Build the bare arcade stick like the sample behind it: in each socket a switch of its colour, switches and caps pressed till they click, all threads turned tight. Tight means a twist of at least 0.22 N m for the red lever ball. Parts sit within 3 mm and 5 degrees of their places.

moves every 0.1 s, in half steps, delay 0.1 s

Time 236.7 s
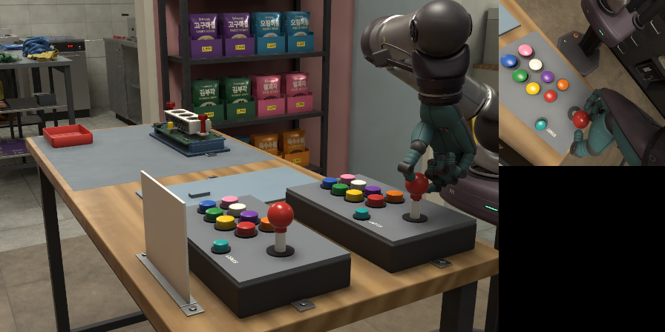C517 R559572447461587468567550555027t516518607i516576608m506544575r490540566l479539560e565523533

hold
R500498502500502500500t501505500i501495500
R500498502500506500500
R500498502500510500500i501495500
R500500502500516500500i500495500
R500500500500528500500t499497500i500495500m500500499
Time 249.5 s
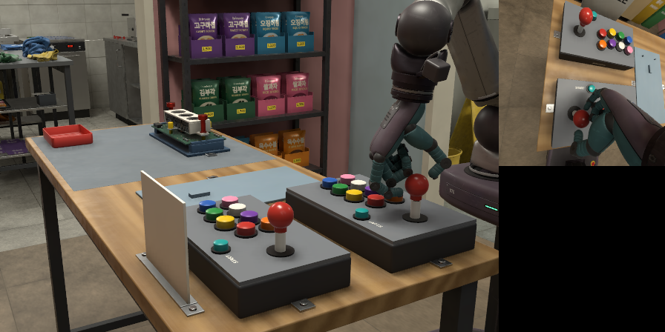C517 R560572450550586508415550487027t516517607i516576608m506543573r490540564l478539559e592498533

R503500494500348500500m499501503r500500502e445534506
R505500495500348500500
R507500495500346500500m500500502
R509500495498346500500e448546496
R511500495498346500500e450548495
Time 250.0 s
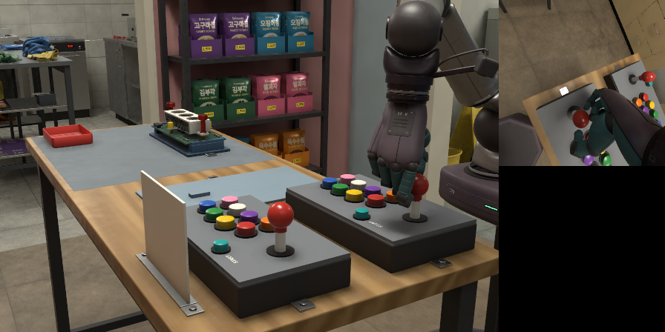C517 R559572450516586548472550418027t516517607i516576608m506544575r490540566l478539559e581506533

R510500497500346500500m501500501e452548493
R512500500500346500500e457544490
R512500502500346500500m501500500e461542488
R512500504500346500500e465540491
R509500507502346500500e469538491
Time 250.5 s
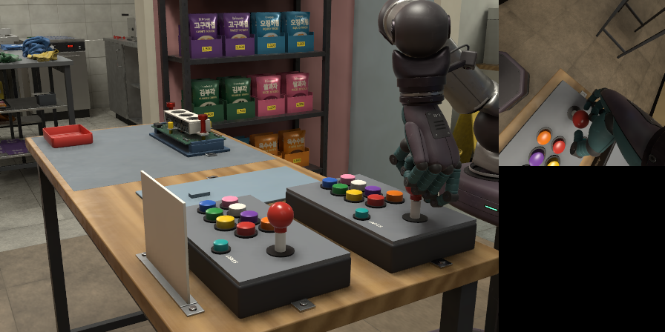C517 R558572448465587536560550437027t516517607i516576608m507544575r490540566l478539559e572514532

R507500509502346500500e473536494
R505500509500348500500e474534496
R505500509500348498500e475532502
R503500510500348498500m499500500e477528505
R503500510500346500500e479526507
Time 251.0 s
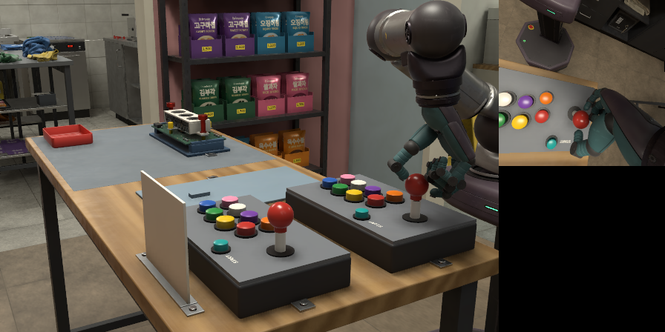C517 R559572447452587486583550524027t516517607i516576608m507544575r490540566l478539559e567521532

R501500510500354500500e478526509
R499500508500396500500
R499500504500442500500
Rm500499500
hold
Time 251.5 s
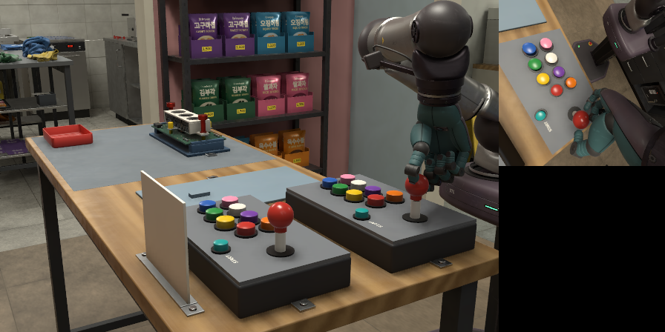C517 R560573447471587459550550571027t516517607i516576608m506544574r490540566l478539559e564524534

hold
hold
R500498502500504500500t501506500i501495500
R500498500500508500500
R500498500500514500500i501495500
R500498500500522500500t500497500i501495500
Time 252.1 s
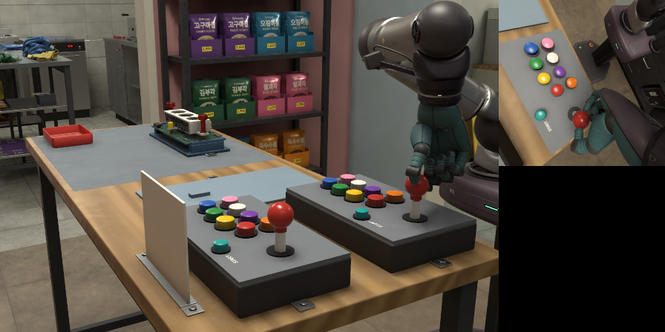C517 R560573448470587460551550570020t517522607i517571608m506543574r490540566l478539559e565524533

R500500500500540500500i500495500
R500500498500560500500i500495500
R501500496500592500500t500500499i500499499e512488490
R499500494498618500500t500504499i501497498m500500499r500500499
R499498494498638500500t500509498i501493497m501500497r500500497l500500498
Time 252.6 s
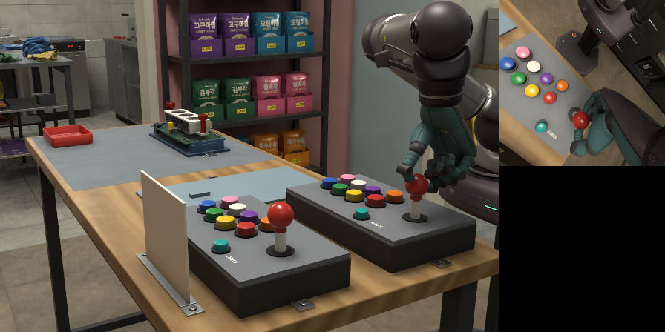C517 R559573448455587478577550540020t517520606i518567607m506543573r490540566l478539559e567522532

R497498495498646500500t501512497i502489495l501500497e519478493
R495498495498648500500i502489495m500500497r500500497
R494498497498650500500t501512497i502486494m500500497r500500497l501501498
R496498499498650500500m500500497r500500497l501500498e522470503
R496498499498650500500m500500497r500500497l500500498
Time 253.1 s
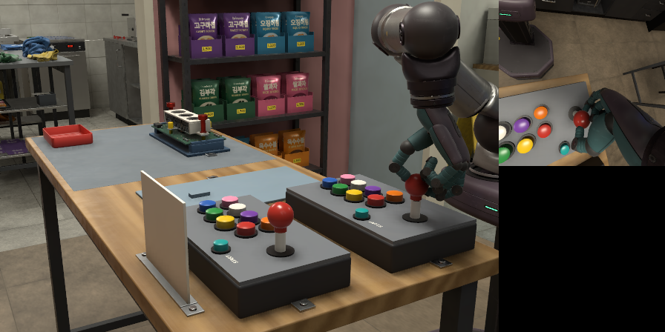C517 R558573449458586527573550454016t516524606i517567608m506543568r490540561l479540555e571516531

R494498501498648500500t501508497i502488495m500500497r500500497l500500498
R494498501500646500500t502509496i503487494m500500497l500500498
R495498503500646502500t501508497i502488495m500500497r500501498l500501498e537460509
R495500505500646502500t501509497i502486494m500501498l500501498
R497500508498646502500t501508497i501487495m500501498r500501498
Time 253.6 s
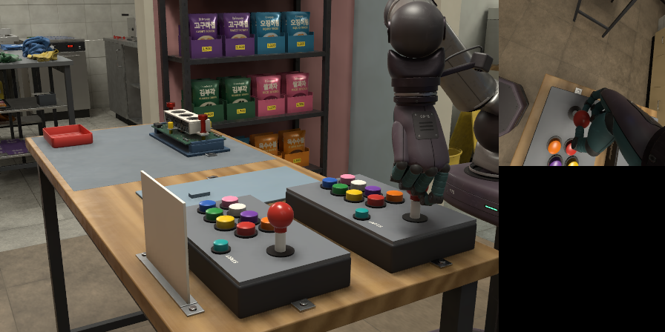C517 R559573450502586550497550414016t516525606i517567608m506544564r490541558l479541552e578508533

R497500508500646502500t501506497i502489495r499501499l500501499
R499498508500648500500t501508497i502488495m500501499e550460503
R501498510500648500500t501509497i503486494r499502499e549464499
R501498510500646500500t501508497i502487495e549468497
R503500508500646502500t501509497i502486494e550470493
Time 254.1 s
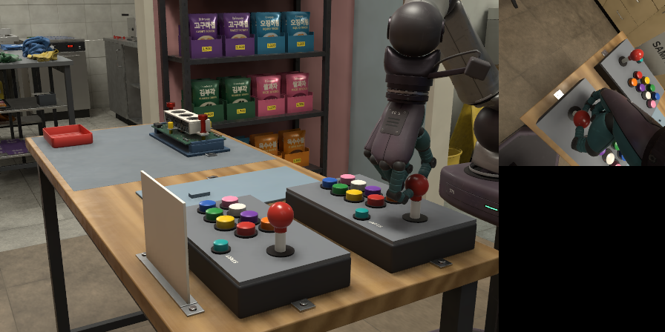C517 R560573450545586523424550459016t517525607i518567608m506545562r490542556l478542551e588500534

R505500509500646502500t501510496e548474489
R505500509500646500500t500508497i502487495e544478486
R507498507500646500500t501509497i503486494e539482483
R507500505500646500500t501510496e533488479
R507500505502646500500t500508497i502487495e529492478
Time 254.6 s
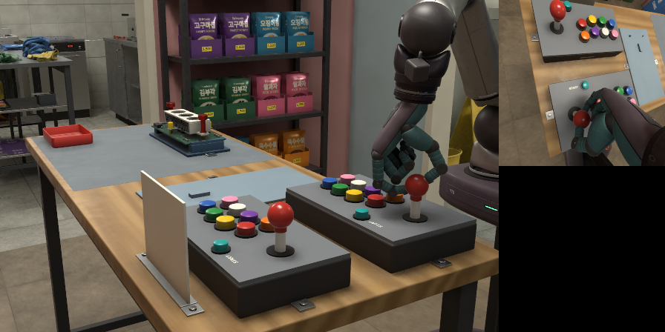C517 R560573449543586473426550545016t517525607i518567608m506545562r490543556l478542551e597495531

R508500503500646500500t501509497i502486494e524496475
R508500501500646498500t501510496i502486493
R508500501500640500500
R506500501500600500500
R504498501500556500500
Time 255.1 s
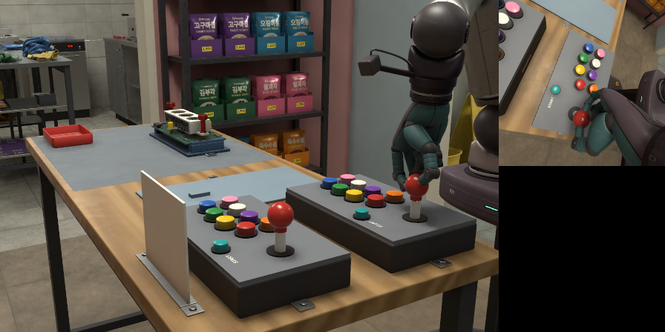C517 R560573448502587450496550587016t517525607i519567608m506545562r490543556l478542551e602495526

hold
hold
hold
hold
R502498502500498500500t500505498i500492497
R502498502500492500500t500499500i500499500
